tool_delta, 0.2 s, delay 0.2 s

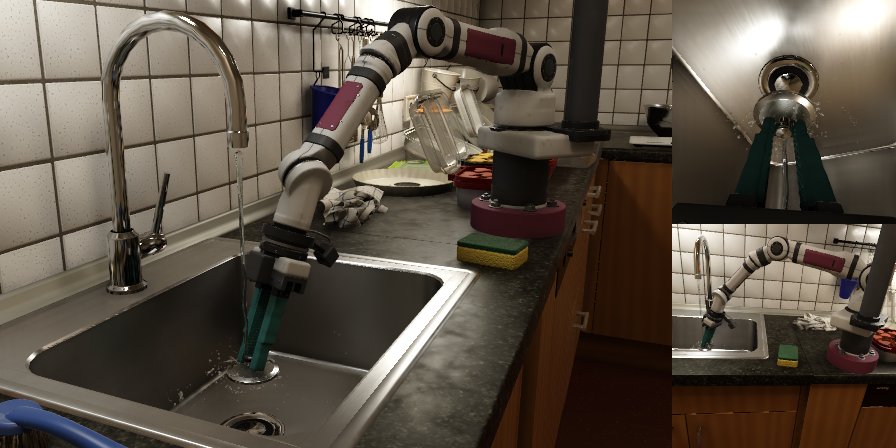R -110 372 762, -29 93 -24, 63 0 -77, 19. Camera 1164, 0 25 97, 100 0 0

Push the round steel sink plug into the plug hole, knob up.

R496504516498499494482
